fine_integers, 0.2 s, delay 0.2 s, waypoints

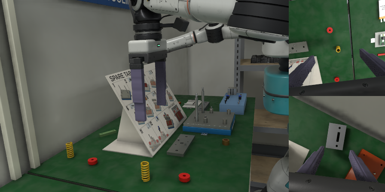R 682 -278 68, 19 6 -98, 29 -96 0, 71. L 400 361 205, 0 0 -100, 0 100 0, 128. Base. Camera 170 924 370, 39 -89 -22, -92 -39 -6
68188,-27761,6802,-30584,-4522,-3145,7084,39984,36061,20457,46,31366,-17,12800,0,0,0

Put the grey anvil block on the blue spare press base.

67583,-29192,6806,-30568,-4723,-3123,7083,39243,36842,20457,-57,31403,-114,12800,1,0,384
